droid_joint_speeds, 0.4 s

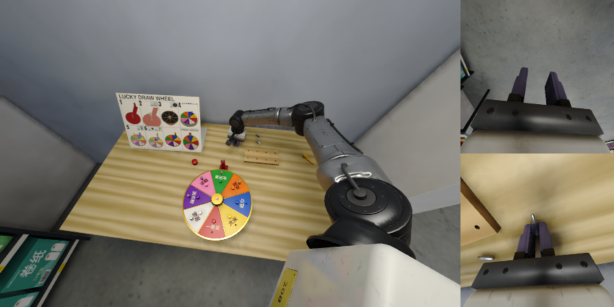R joints 52 64 -79 71 87 -63 -102, 479 -537 14, -2 9 -100, 96 28 0, 12. L joints 79 74 -96 131 76 -79 -1, 360 330 187, 0 0 -100, -86 -51 0, 34. Torso joints 420. Base. Head -56 57. Camera 199 -58 736, 31 -46 -83, -83 -56 0

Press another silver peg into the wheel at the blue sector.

[0.07, 0.30, -0.13, 0.58, -0.82, 0.08, 0.35, 1.00, 0.00, 0.00, 0.00, 0.00, 0.00, 0.00, 0.00, 0.64, 0.000, 0.000, 0.000, 0.000, 0.00, 0.00]
